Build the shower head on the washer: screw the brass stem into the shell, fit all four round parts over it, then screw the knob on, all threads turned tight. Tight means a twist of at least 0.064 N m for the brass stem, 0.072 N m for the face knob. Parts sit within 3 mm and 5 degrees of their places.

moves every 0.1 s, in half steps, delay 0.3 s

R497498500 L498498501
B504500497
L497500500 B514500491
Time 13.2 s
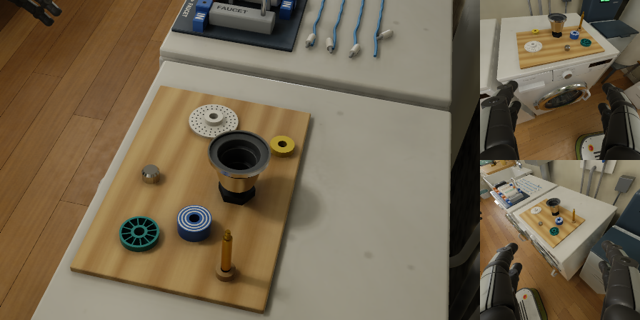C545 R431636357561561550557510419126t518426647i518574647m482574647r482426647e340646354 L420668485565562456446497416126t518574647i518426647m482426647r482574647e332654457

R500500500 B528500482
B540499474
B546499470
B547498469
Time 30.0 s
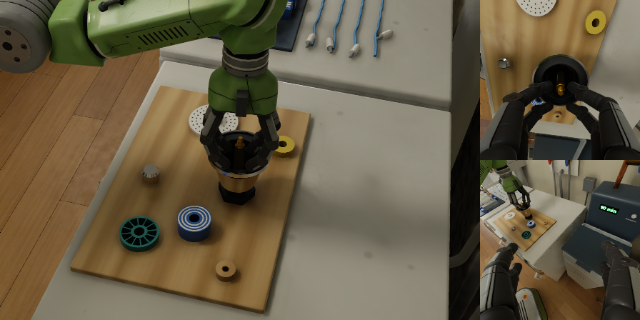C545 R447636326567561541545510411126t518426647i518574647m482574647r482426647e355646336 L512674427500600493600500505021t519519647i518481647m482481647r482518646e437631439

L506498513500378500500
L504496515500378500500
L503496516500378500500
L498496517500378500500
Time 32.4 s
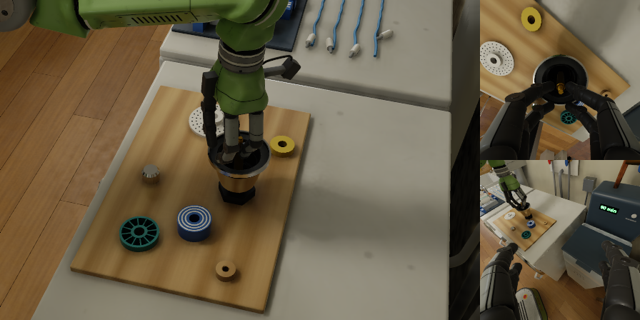C545 R447636326567562541545510411126t518426647i518574647m482574647r482426647e355646335 L508673430494600497539500408013t519514647i518485647m482485647r482516647e435616439

Lt500488494i500517492m500514493r500486493
Lt500487494i500518492m500512494r500488494
Lt500486494i500519491m500511495r500489495
Lt500485493i500521490m500512494r500488494
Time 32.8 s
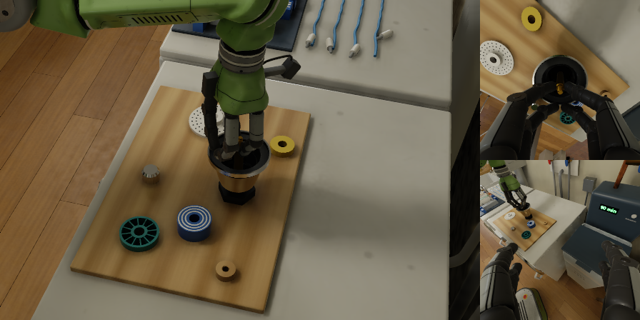C545 R447636326567562541545510411126t518426647i518574647m482574647r482426647e355646335 L508673430493600497539500408009t519512646i518487646m482494643r482507643e435616440

L496496501500508500500m500513494
L495496507500548500500m500512494
L496496514499592498500
L496496517499616498500
Re502498499 L498496517502622499500t500486494i500520491m500511495r500489495e506528498
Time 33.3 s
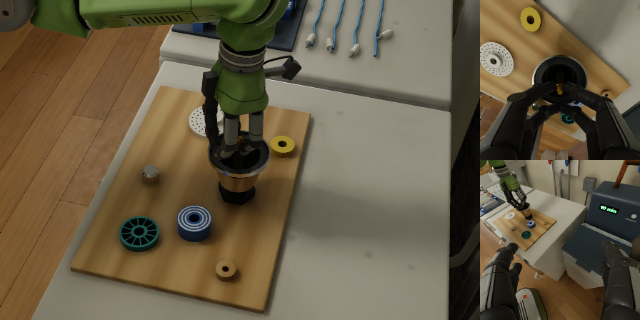C545 R447636326567561541545510411126t518426647i518574647m482574647r482426647e355646335 L508673430493600498527500404008t519512646i518488646m482495643r482506643e435616440

L503496516502624499500
L509496514500622500500
L512496511500622500500t500487494i500519491m500510495r500490495
L512498508499622498500t500488495i500518492m500509496r500491496
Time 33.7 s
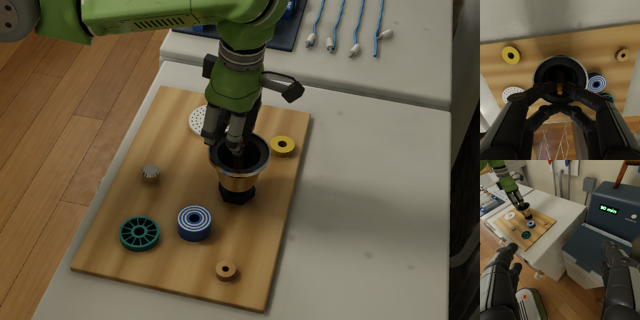C545 R447637326567562541545510411126t518426647i518574647m482574647r482426647e355646335 L508673434494600504444500417008t519512646i518488646m482495643r482506643e435621439

L514498504499622498500i500517493m500508496r500492497
L513496500502622499500t500489495
L513496497502622499500i500516493m500507497
L512498493500622500500i500515493m500506497r500493497
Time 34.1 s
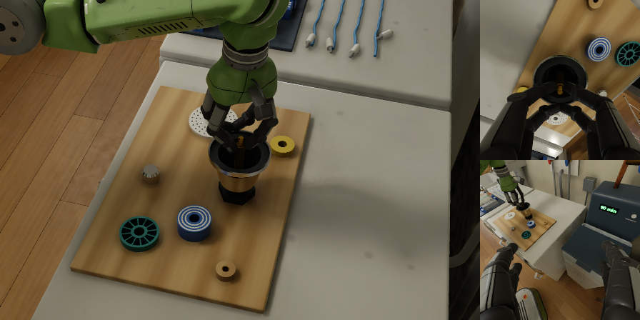C545 R447636326567561541545510411126t518426647i518574647m482574647r482426647e355646335 L511673436498600506402500478008t519512646i518488646m482495643r482507643e436624439

L512498490500622500500t499490496i500514494r500494498
L508498485499622498500m500505498r500495498
L504496483499622498500t499491496i500513494
L502498483500622500500i500513495m500504498r500495498
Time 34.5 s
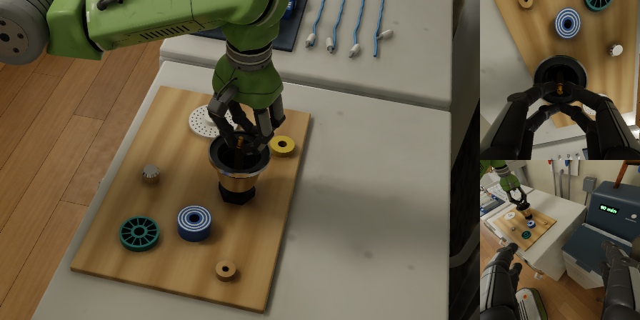C545 R447636326567561541545510411126t518426647i518574647m482574647r482426647e355646335 L515673435504600505421500562009t519512646i518487646m482495643r482507643e437628439

L499498483500622500500i500512495r500496498
L493498482500622500500m500504498
L490496485499622498500t500492497
L487496485499622498500
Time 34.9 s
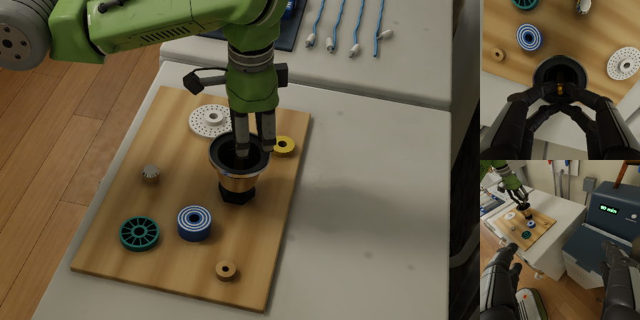C545 R447636326567561541545510411126t518426647i518574647m482574647r482426647e355646335 L516673431507600499508500600009t518512646i518487646m482494644r482507644e438631439

L484498487500622500500t500491496i500513495m500505498r500495498
L481498490502622499500
L479498494500622500500
L480498498500622500500
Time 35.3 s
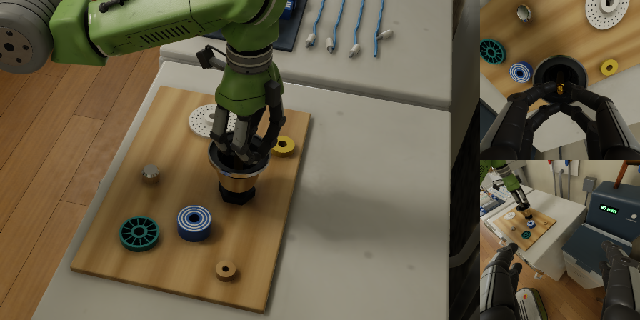C545 R447636326567561541545510411126t518426647i518574647m482574647r482426647e355646335 L514673428504600494582500557009t518512647i518487646m482494644r482507644e438632439

L478498502500622500500
L480496507500622500500
L482498510500622500500
L486498512500614500500t500493497i500510496m500504498r500496498
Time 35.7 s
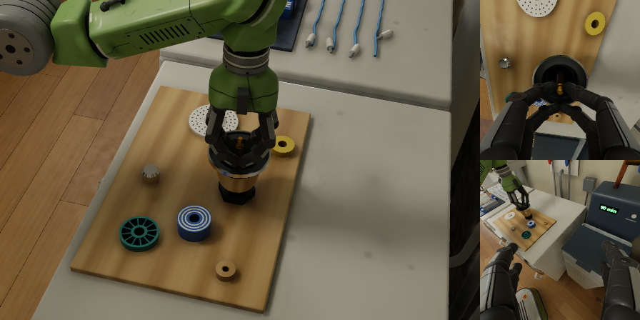C545 R447636326567561541545510411126t518426647i518574647m482574647r482426647e355646335 L511673427498600493596500473009t518512646i518487646m482494644r482507644e438633439

L489496509500574500500t500498500i500503499m500501500r500499500
L493496504500532500500t500501500i500499500m500499500r500501500
Lt500501500i500499500m500499500r500501500
Lt500502500i500498500m500498500r500502500
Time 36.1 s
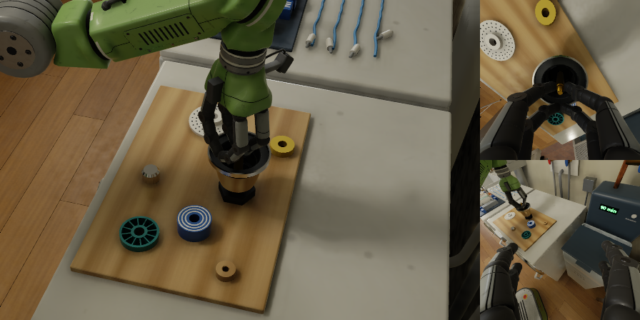C545 R447636326567561541545510411126t518426647i518574647m482574647r482426647e355646335 L508674429494600496555500416009t518513646i518487646m482494644r482507644e438633439

Lt500502500i500498500m500497500r500503500
Lt500504499i500496500m500496500r500504500
Lm500494501r500504501
Lt500502500m500493502r500505502
L497498500500496500500m500494502r500505502
L501498494500460500500m500495502r500505502
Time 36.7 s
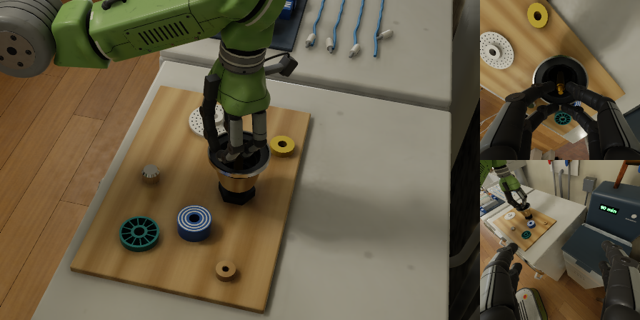C545 R447636326567561541545510411126t518426647i518574647m482574647r482426647e355646335 L508673429494600496549500413018t518517647i518483647m482490644r482511644e438633439

L504498489499414498500
L507496489500388500500m500498501
L509496492500380500500
L515496496500378500500m500499500r500501500
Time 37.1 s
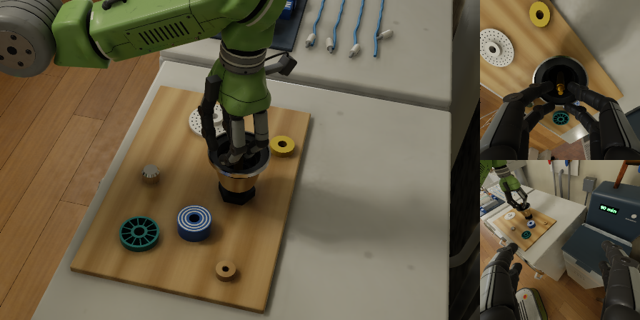C545 R447636326567561541545510411126t518426647i518574647m482574647r482426647e355646335 L509674429494600495565500424021t518519647i518482647m482483646r482517646e438633439

L514500498500378500500
L514498501500378500500
L512496505502380499500
L510496509500378500500e499498498
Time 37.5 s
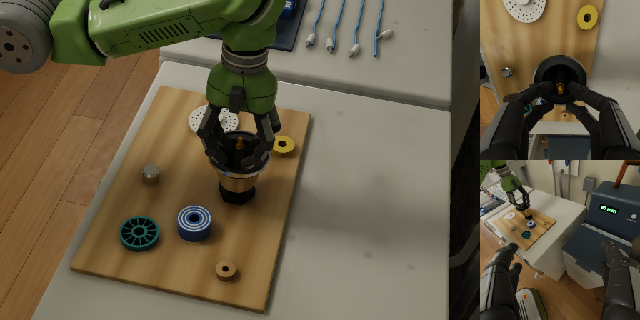C545 R447636326567561541545510411126t518426647i518574647m482574647r482426647e355646335 L512673427500600492600500501021t518519647i518482647m482482647r482518647e438631439

L507498512500378500500e500498497
L507498515500380500500e502496499
L503498516500380500500
L498498517500378500500
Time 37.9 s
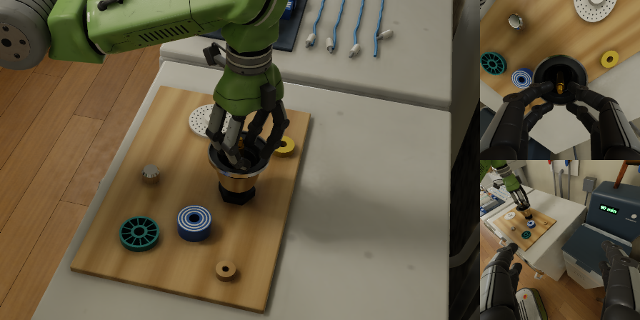C545 R447636326567561541545510411126t518426647i518574647m482574647r482426647e355646335 L515673428505600495571500570021t518519647i518482647m482482647r482518647e437630439

L496496517500378500500
L490498516500378500500
L486498514500378500500
L485498513500378500500
